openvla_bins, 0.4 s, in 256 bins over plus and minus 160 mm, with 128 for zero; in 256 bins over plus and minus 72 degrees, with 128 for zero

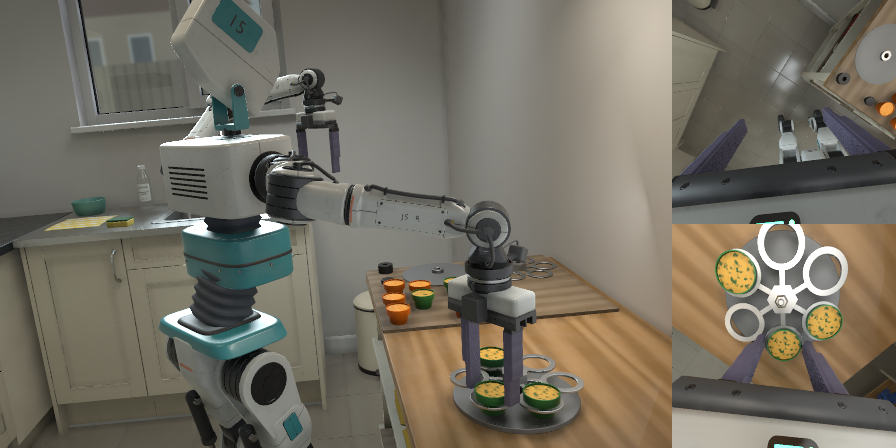R 241 252 887, 8 97 22, 58 13 -81, 64. L -47 -169 1725, 9 97 22, 68 10 -73, 128. Base. Camera 1373, -8 -97 -22

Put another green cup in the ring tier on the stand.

122 73 141 128 127 128 127 128 128 128 128 128 128 255 128 128 128
